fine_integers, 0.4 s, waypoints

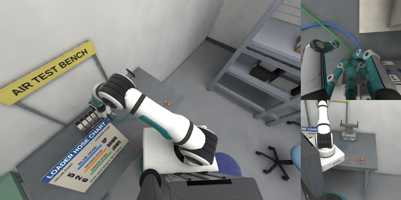R 360 523 906, 3 3 -100, 15 99 3, 44, tips 0 -60 146, 21 -7 147, 5 8 148, 12 -17 93, -11 -4 149. Base. Camera 7 188 1796, 48 -2 -88, -4 -100 0
35960,52264,90642,2357,31077,463,4357,0,-5965,14643,2122,-711,14661,520,765,14825,1195,-1660,9341,-1107,-351,14915,0,0,0

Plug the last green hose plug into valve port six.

36253,52577,90695,2359,31074,470,2820,0,-5965,14645,2056,-666,14596,-242,88,14299,1218,-1703,9401,-372,166,14487,-12,14,0
